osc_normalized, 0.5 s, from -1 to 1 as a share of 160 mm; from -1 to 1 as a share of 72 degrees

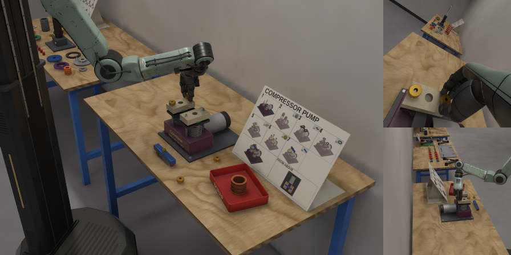R 485 274 189, 0 0 -100, -57 82 0, 19, tips 20 37 148, 31 74 150, 8 76 150, -13 48 75. Base. Camera 1029 -1315 1103, -27 80 -54, 95 31 -1

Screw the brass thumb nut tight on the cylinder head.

[0.001, 0.001, -0.005, 0.002, -0.003, -0.563, 0.94, 0.006, 0.038, -0.019, -0.002, -0.017, -0.005, -0.003, -0.015, -0.004, 0.000, 0.007, -0.029, 0.000, 0.000, 0.000]
